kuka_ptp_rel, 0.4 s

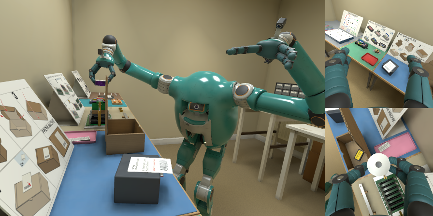R joints 103 107 -45 107 -68 79 -88, 516 -344 258, 45 27 -85, 52 -85 1, 43, tips 0 -31 145, 12 29 146, -12 28 146. L joints 65 80 23 126 -112 85 -45, 529 316 384, 94 -19 -29, -15 -98 16, 126, tips 0 75 145, 12 -74 147, -12 -74 147. Torso joints 352. Base. Camera 1068 376 325, -82 -53 -20, -55 83 7

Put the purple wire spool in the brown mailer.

R: PTP_REL {A1 1.48, A2 -1.64, A3 3.64, A4 15.76, A5 -5.71, A6 -0.06, A7 24.23}
R: GRIP(28.3)
